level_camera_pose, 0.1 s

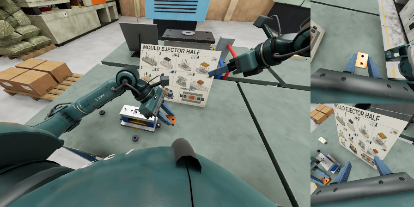R 242 211 355, -39 71 59, 84 1 54, 68. L 56 335 222, 67 71 -24, -34 0 -94, 31. Base. Head 13 48. Camera 1337, 0 75 66, 100 0 0
R560553339461571559584501554068 L514584306567571476466500406031 B500500500 E500500

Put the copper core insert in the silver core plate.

L502584312568571479470500404000
